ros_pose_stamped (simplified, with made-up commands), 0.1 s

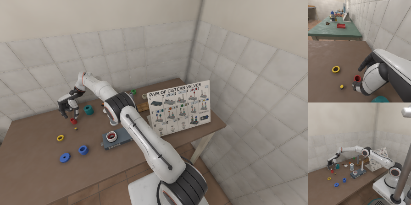R 717 436 71, -37 22 -90, 51 86 0, 26, tips 21 33 176, 21 100 178, 9 61 105, -14 57 93, -30 55 84. Base. Camera 17 126 737, 64 -28 -71, -40 -92 0
pose: {position: {x: 0.7172, y: 0.4356, z: 0.0707}, orientation: {x: -0.258, y: -0.941, z: -0.058, w: 0.210}}
gripper: {position: 0.0262}
thumb: {thumb_x: 0.0213, thumb_y: 0.0333, thumb_z: 0.1764}
index: {index_x: 0.0210, index_y: 0.1000, index_z: 0.1781}
middle: {middle_x: 0.0091, middle_y: 0.0615, middle_z: 0.1053}
ring: {ring_x: -0.0139, ring_y: 0.0573, ring_z: 0.0934}
little: {little_x: -0.0304, little_y: 0.0554, little_z: 0.0844}
base: {forward: 0.0000, left: 0.0000, turn_left: 0.000}

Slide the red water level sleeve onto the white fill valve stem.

pose: {position: {x: 0.7181, y: 0.4358, z: 0.0512}, orientation: {x: -0.259, y: -0.941, z: -0.060, w: 0.210}}
gripper: {position: 0.0265}
thumb: {thumb_x: 0.0211, thumb_y: 0.0329, thumb_z: 0.1764}
index: {index_x: 0.0207, index_y: 0.0996, index_z: 0.1780}
middle: {middle_x: 0.0089, middle_y: 0.0620, middle_z: 0.1055}
little: {little_x: -0.0302, little_y: 0.0555, little_z: 0.0849}
